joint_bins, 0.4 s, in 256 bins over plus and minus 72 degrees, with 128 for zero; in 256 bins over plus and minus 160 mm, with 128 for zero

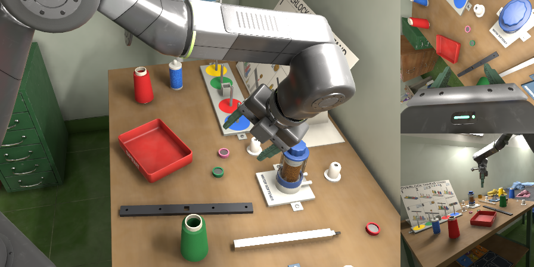R joints 36 48 56 26 93 136, 535 -292 207, 4 52 -85, 10 -85 -52, 80. Torso joints 476. Base. Camera 75 -550 703, 57 46 -68, 63 -78 -1

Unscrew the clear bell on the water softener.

113 137 110 90 114 172 185 128 128 128 128
